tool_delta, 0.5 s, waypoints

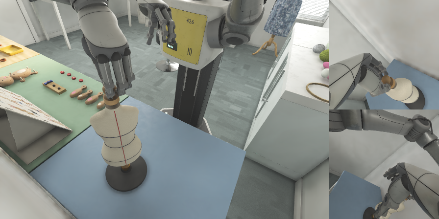R -4 220 571, 6 91 -41, 59 -36 -73, 101, tips 9 -7 134, 25 110 135, 7 110 135, -11 110 131. L -108 222 301, 0 100 1, -59 -1 80, 21, tips 15 -31 134, 25 -69 135, 6 -68 135, -12 -63 131. Base. Camera 602, 4 68 73, 100 -5 0

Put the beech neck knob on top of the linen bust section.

R500500500t499500500i500500500m500500500r500500500 L500499510500500500485t500484495i499510497m501506498 B500500500
